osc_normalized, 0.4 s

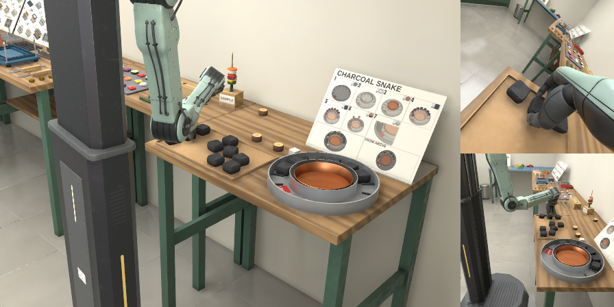R 401 346 32, 0 0 -100, -10 100 0, 28, tips 19 24 149, 20 89 150, 8 53 89, -13 49 79. Base. Camera -647 -1196 836, 57 70 -43, 78 -63 3

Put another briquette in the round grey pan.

[0.000, 0.000, 0.000, 0.000, 0.000, 0.000, 0.82, 0.014, 0.155, -0.041, 0.021, -0.148, -0.041, 0.000, -0.001, -0.022, 0.000, 0.000, -0.019, 0.000, 0.000, 0.000]
